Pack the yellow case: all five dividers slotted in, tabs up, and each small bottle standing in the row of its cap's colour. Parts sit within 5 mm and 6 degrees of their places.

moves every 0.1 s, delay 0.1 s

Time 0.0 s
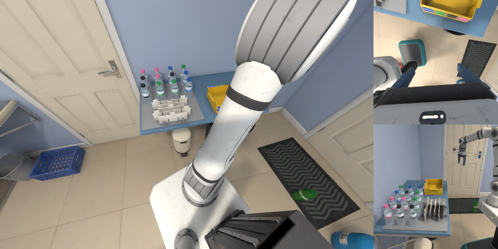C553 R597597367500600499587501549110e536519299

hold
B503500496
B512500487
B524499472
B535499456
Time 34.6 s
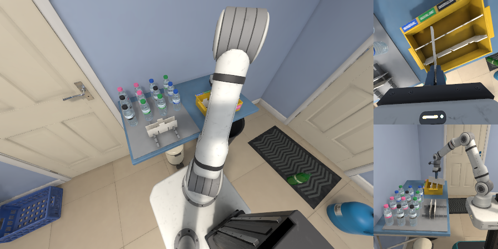C553 R553634411499600503599501511004e532528329

R543500534501481499500
R542500533501482499500
R540500531501484499500
R530505524501489499500
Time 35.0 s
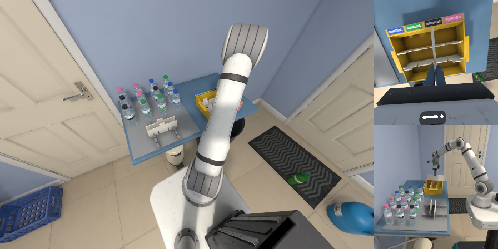C553 R571634425498600503593501537004e541538340

R519511515
R509513507
R503510502
R500505500
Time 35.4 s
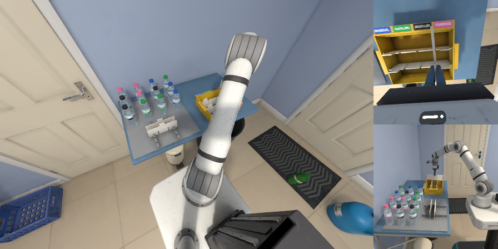C553 R578638431498600504590500543004e546545347

R499502500
hold
hold
hold
hold
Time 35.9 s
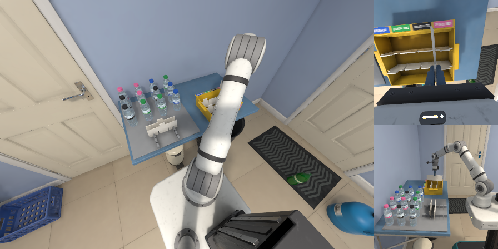C553 R578639431498600504590500543004e547546348

hold
R500501500
R500503501499500501500
R500505501
R500505501
R500504499
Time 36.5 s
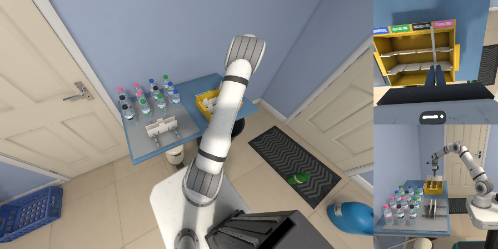C553 R578640431497600503590501543004e547547348

R500502499499500499500
R501502500498500499500
R500503501497500498500
R499505501497500499500
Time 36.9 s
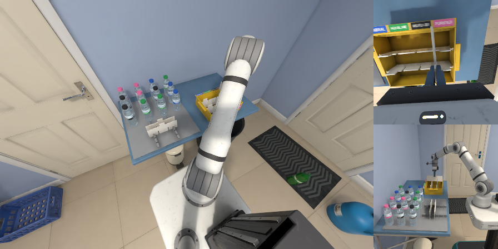C553 R578642431499600501590501543004e547548349

R499505501498500499500
R500504501
hold
hold
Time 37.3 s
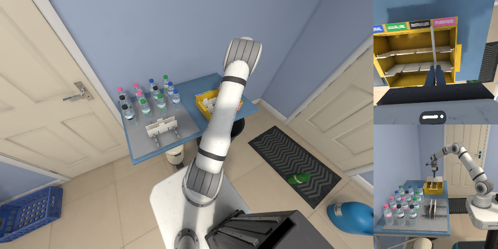C553 R577644431500600499590501543004e547549351

hold
R500506499
R500511499
R500515500
R500515501
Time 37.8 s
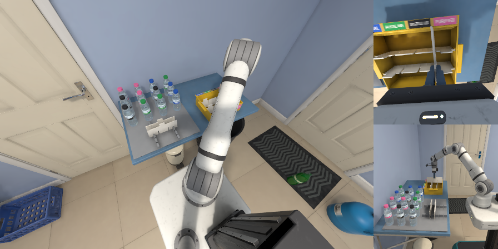C553 R577646431500600499590501543004e547550352

R500517500
R500517500
R500516499
R500515500
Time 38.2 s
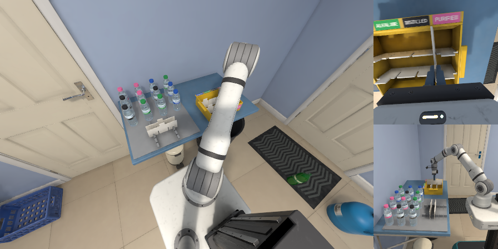C553 R577653431500600499590501543004e548553354

R500513500
R500511500
R500508500
R500507500500500500520
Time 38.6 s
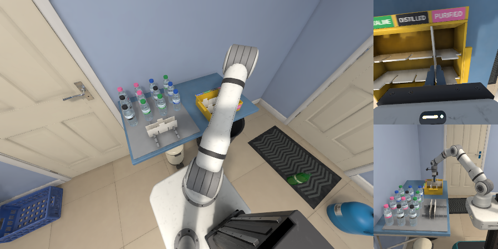C553 R577659431500600499590501543004e548555355

hold
R500502500
hold
hold
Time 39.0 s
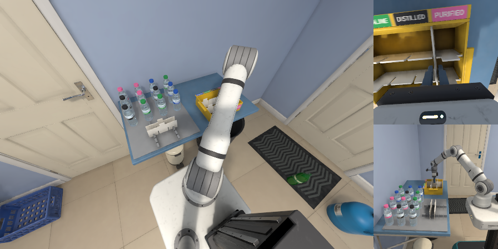C553 R577660431500600499590501543018e549556356

hold
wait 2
R500486499
R500471499
R500455499500502500500
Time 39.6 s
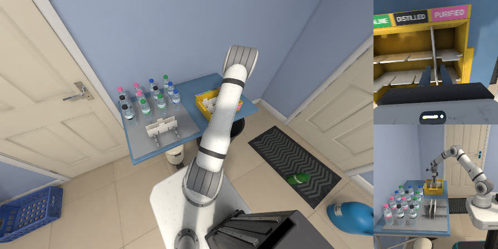C553 R577659431500600499590501543024e548555355

R498451499500504500500
R491459495500507500500
R481473488500511500500
R467487480500515500500
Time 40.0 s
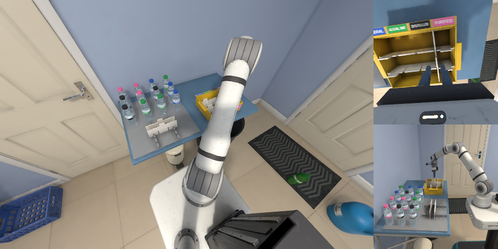C553 R576641431500600499592500538024e546547350

R457496475500518501500
R452501472500519501500
R451502471500519500500
R451502470500520500500
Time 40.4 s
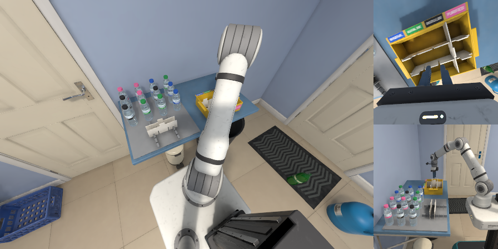C553 R560638421500600500599500515024e537537341

R450502470500520501500
R451503470499520501500
R451503471499520501500
R451502471500520501500
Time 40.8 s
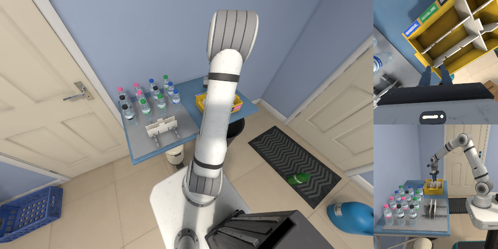C553 R539639409500600500599500486024e527529331

R451502470500520501500
R451502470500520500500
R451502471499520500500
R450502471499519501500
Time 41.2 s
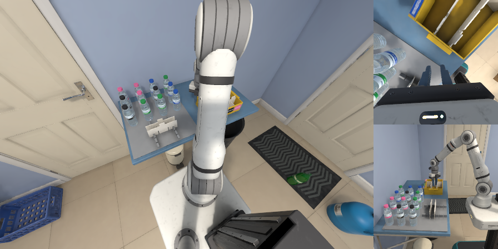C553 R519640397500600500591500458024e519524322

R451502471500520501500
R451502470500520501500
R451502471500520501500
R450502471500520501500
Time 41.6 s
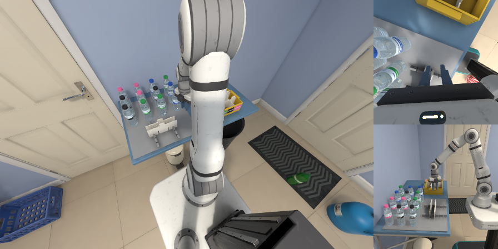C553 R499641384501600500575500434024e513521314

R450503471499520501500
R451503471499520501500
R454503473500518501500
R463506479500512501500
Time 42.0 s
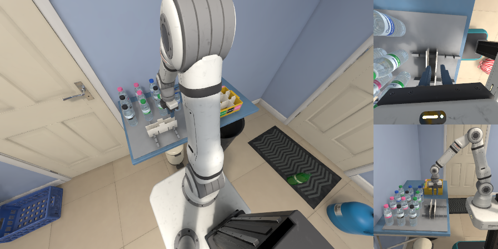C553 R478642372501600500554500416024e507520309

R475511485500506501500
R487513493
R495511498
R499507500
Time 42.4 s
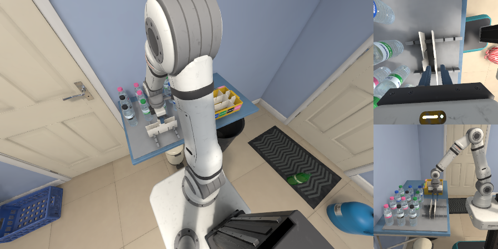C553 R467646365500600501543500410024e502521309

hold
hold
hold
hold
hold
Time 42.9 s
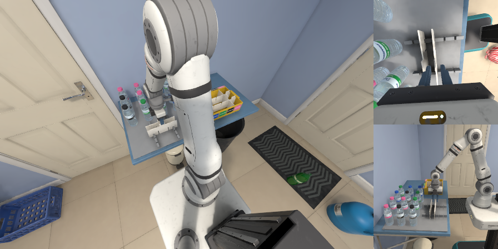C553 R467648365500600500543500410024e501521310

hold
R500508501
R500516501
R500521501
R500521500
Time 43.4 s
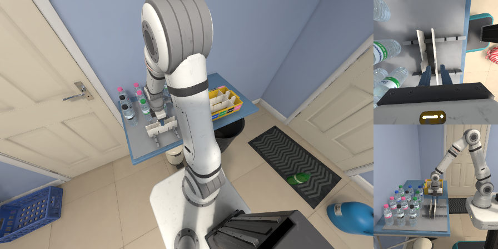C553 R467652365500600500544500410024e500522312

R500518499
R500514500
R500508500
hold
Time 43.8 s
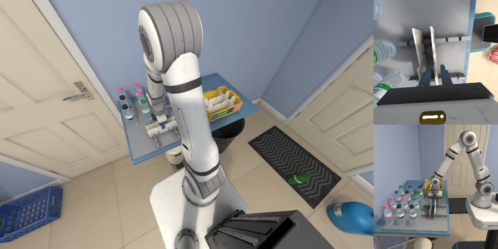C553 R467659365500600500544500410024e497525318

hold
R500500500500500500476
R500500500
hold
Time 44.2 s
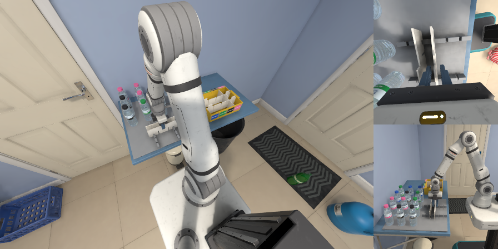C553 R467659365500600500544500410018e496525318

hold
hold
hold
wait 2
R500486500
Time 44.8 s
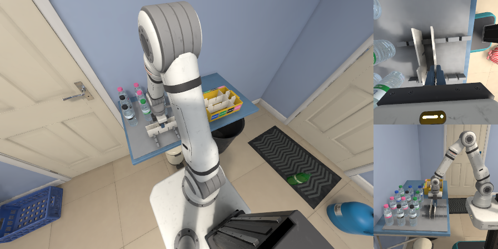C553 R467659365500600500544500410004e496525318

R500471500
R500456499500499500500
R501449500500497500500
R506449504500491500500
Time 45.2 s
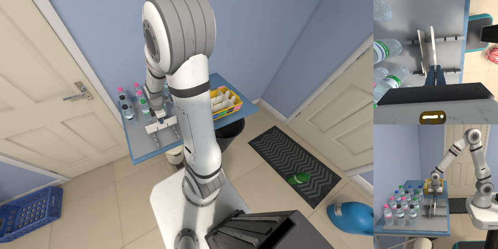C553 R467646365500600501544501410004e501522311

R513456508500486500500
R524469515500483499500
R534481521500482499500
R540493525501481499500
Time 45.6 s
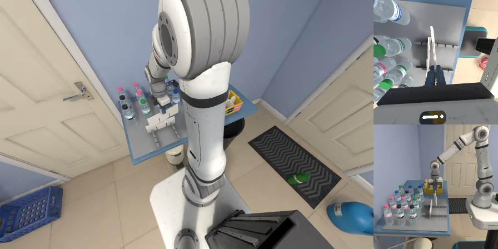C553 R474630370500600501562501421004e508518301

R543499526501480499500
R544502526501480499500
R544503527501480499500
R544504527502481499500
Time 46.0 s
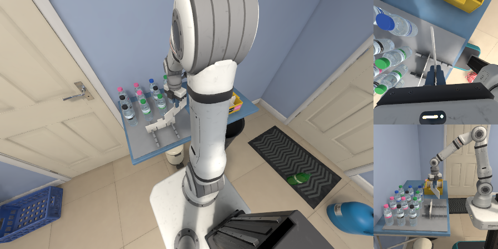C553 R491629380499600501581501442004e512518304

R544503527502481499500
R544503527501480499500
R544503528501480498500
R544503528501481498500
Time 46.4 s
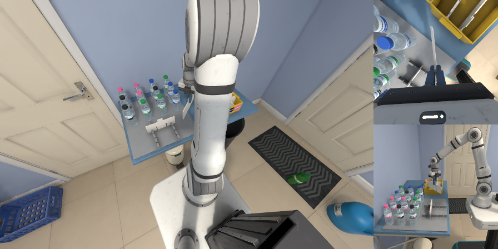C553 R509630391499600502594502467004e516520311

R544503527501481499500
R545503527501480499500
R544503527501480499500
R543503527501480499500
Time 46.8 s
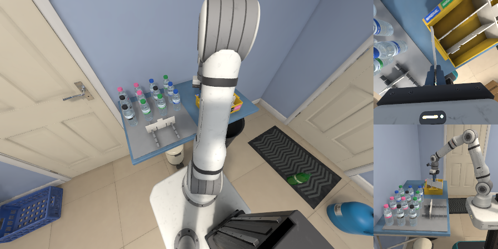C553 R528631403499600503600501495004e522523320

R543503526501481499500
R544502526501481499500
R544502527501481499500
R543502527501481499500
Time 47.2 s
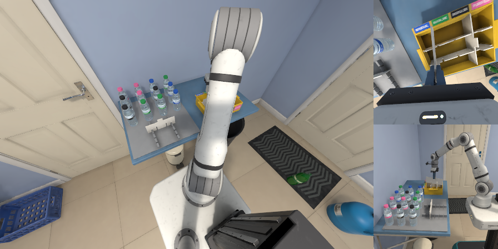C553 R546632414498600503597501522004e529529330

R541504525501482499500
R533507519501488499500
R522511513501494499500
R511513507
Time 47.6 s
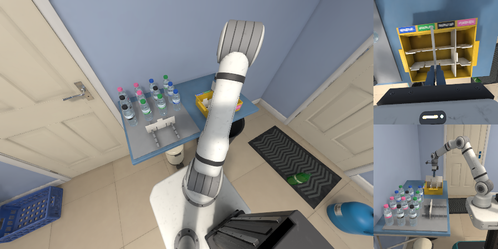C553 R561635423498600504591500542004e537536339

R504511502
R501507500
hold
hold
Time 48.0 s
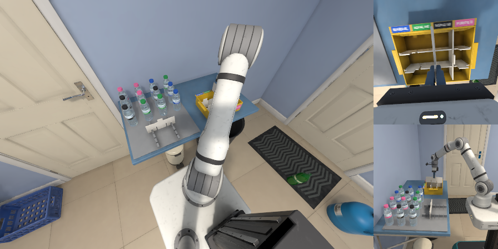C553 R563639424498600504590500543004e539538342

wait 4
R500500500
R500502499499500501500
R500505499
R500506500
R500504500
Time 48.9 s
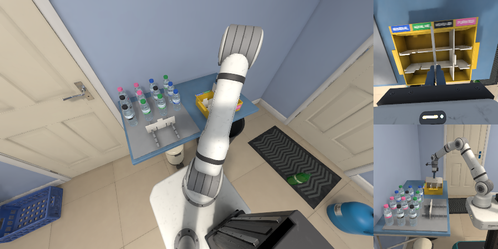C553 R563640424498600503590501543004e539539342

R500502499499500499500
R500502499498500499500
R499504501497500498500
R499505502497500498500
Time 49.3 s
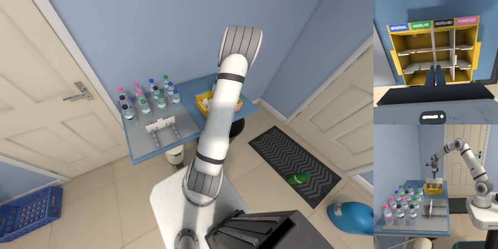C553 R563641424498600502590501543004e539540343

R500505501
R500503500
hold
hold
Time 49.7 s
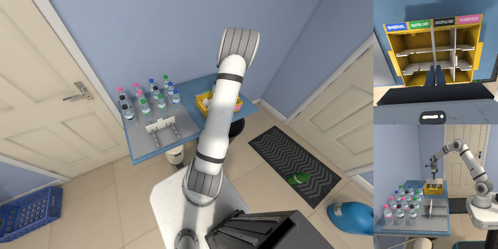C553 R563643424500600499590500543004e539541345

R499506500
R500512500
R500516500
R500515500
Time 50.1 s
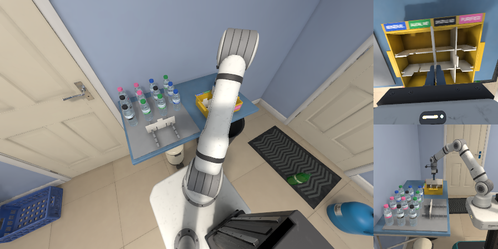C553 R563646424500600499590500543004e539542346

R500515500
R500515500
R500516500
R500516500
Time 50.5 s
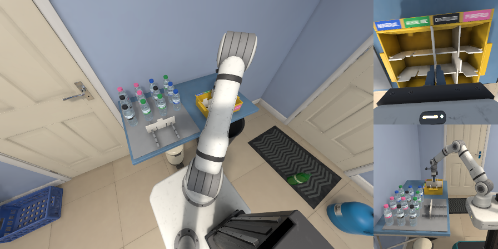C553 R563652424500600499590500543004e540544348

R500514500
R500511500
R500509500
R500507500500500500520
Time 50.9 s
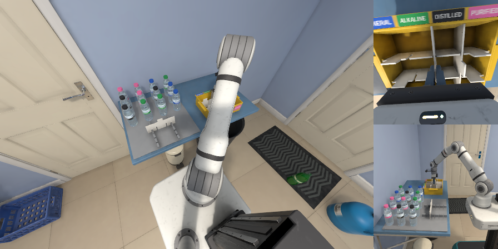C553 R563658424500600499590500543004e541547351

R500504500
hold
hold
hold
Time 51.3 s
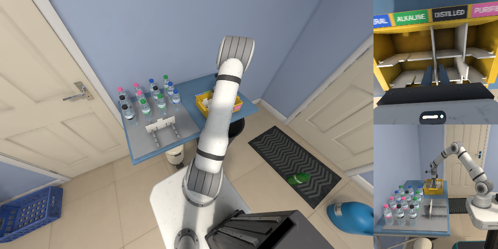C553 R563660424500600499590500543021e541547351

hold
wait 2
R500486500
R500471500500502500500
R499457499500509500500
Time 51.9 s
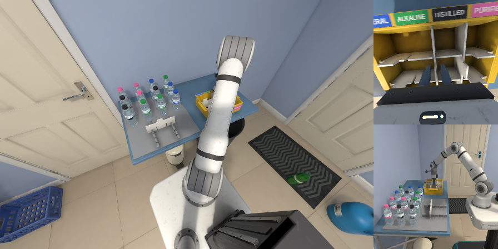C553 R563659424500600499590500543024e541547351

R496452497500516500500
R488453494500518501500
R479459489500518501500
R467473483500519500500
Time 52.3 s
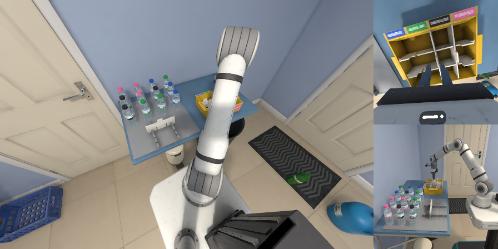C553 R560640423500600500597500526024e538539343

R458487479500519500500
R453498476499519500500
R452503475499519501500
R452505475500520501500
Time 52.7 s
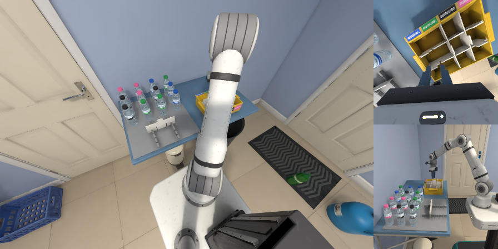C553 R545633415500600500600500499024e530531334

R451505475500520501500
R451505475500519501500
R451506476500519501500
R452506475500520500500
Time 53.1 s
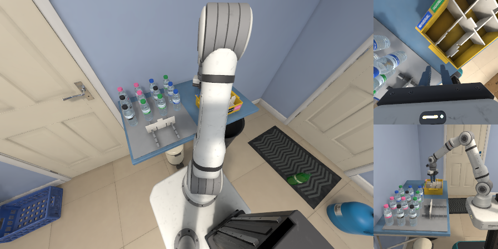C553 R524635405500600500596500471024e521526326

R452506475499520500500
R452505475499520501500
R452505476500520501500
R451505476500520501500
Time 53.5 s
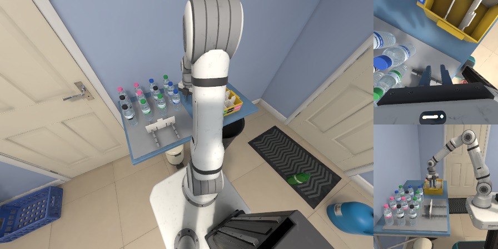C553 R504638394500600500584499445024e514523320

R451506475500519501500
R451506475500519501500
R452505475500520501500
R452505476499520501500
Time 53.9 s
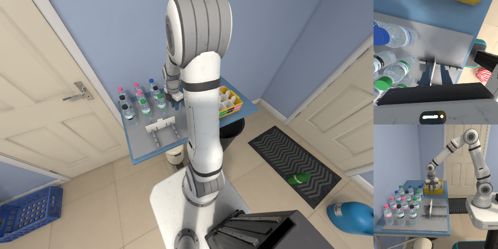C553 R484640384500600500565500424024e508522315

R454506478500518501500
R464510482500512501500
R476513487500506501500
R488514494
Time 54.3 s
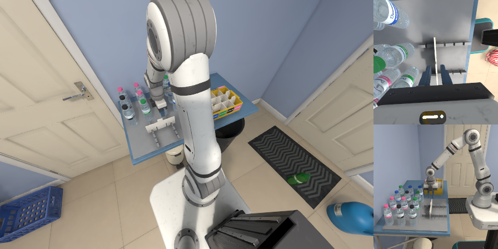C553 R466643375501600501545500411024e501523314

R496512499
R499507500
hold
hold
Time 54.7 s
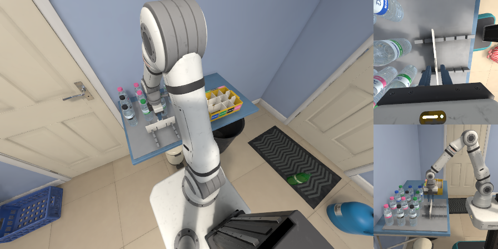C553 R463648373500600500543500410024e498524316

hold
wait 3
R501508500
R501516501
R500521501
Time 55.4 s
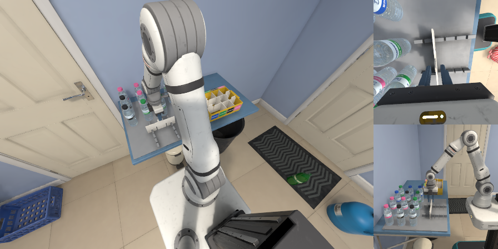C553 R463650373500600500543500410024e498524317

R500521500
R500518499
R500514500
R500508500
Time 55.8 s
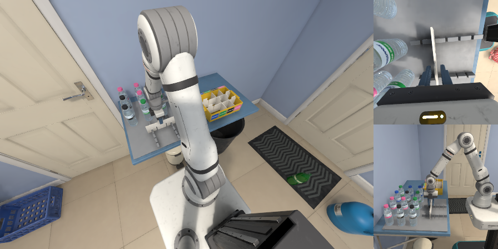C553 R463658374500600500543500410024e495527322

R500503500
hold
R500500500500500500476
R500500500
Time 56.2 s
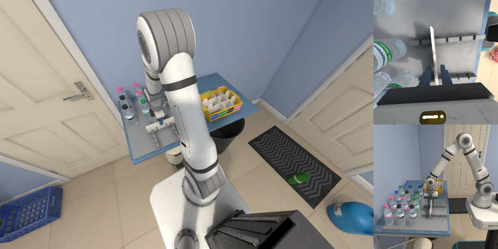C553 R463659374500600500543500410024e494528323

hold
hold
hold
hold
